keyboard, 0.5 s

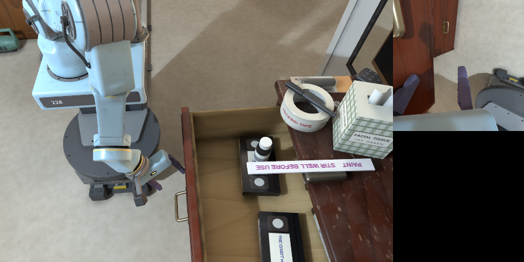R -103 772 355, 50 86 -10, -81 42 -41, 71. Camera 790, 0 82 57, 100 0 0

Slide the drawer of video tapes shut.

> d70 f1 w5 q1 l1
